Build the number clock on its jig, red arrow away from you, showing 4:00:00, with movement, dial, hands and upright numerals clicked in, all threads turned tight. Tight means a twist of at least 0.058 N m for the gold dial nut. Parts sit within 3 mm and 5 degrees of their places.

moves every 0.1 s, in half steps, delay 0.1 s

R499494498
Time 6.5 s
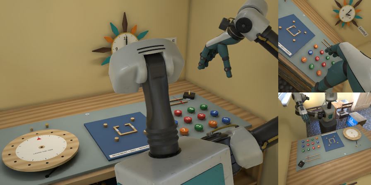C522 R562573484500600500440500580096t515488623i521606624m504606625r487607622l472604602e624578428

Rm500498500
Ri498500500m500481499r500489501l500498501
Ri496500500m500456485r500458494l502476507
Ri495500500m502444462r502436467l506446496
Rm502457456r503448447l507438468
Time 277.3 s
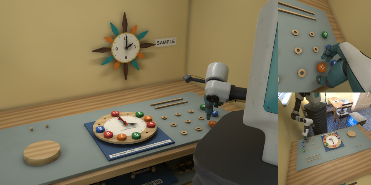C522 R571628514500600500530500595045t515517624i524576625m506577625r490540566l478539559e633586449

R510536503
hold
hold
hold
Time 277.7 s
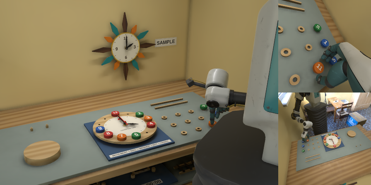C522 R575634516499600500542500591045t515517624i524576625m506577625r490540566l478539559e632588447

hold
hold
hold
R496498501
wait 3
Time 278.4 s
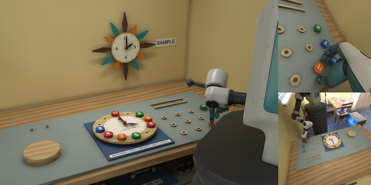C522 R575634517499600500541500591045t515517624i524576625m506577625r490540566l478539559e631588447

R498514499t500507500i500494500m500494500
R496530499498498499500t500512500i500488500m500488500
R497526497
Rt501504499i500498499m500499499
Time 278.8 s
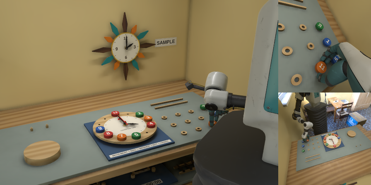C522 R574638517500600500541501591030t515524624i524569626m506569625r490540566l478539559e630590446

Rt501508498i499499499m500499499r500500497l501500498
Rt501512497i499497499m500497498
Rt501510498r500500497l501500497
Ri499494499m500494498r500500497l501500497
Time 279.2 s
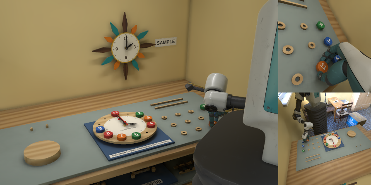C522 R574638516500600500541501591027t515527624i524569625m506570625r490540564l479539558e630590445

R498492499t500509498r500500497
R498482499r500500497l500500498
R494456498r500500497l500500498
R486436498501496498500
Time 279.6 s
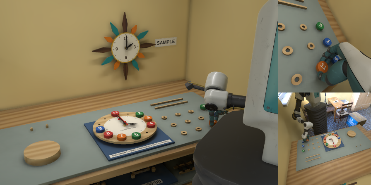C522 R574636516500600500541501591027t515527624i524568625m506569625r490540560l479539555e630590446

R454436502501486498500r500501497l500501498
R418454502500476500500
R392476501500470500500
R383490502500468500500r499501499l500501499
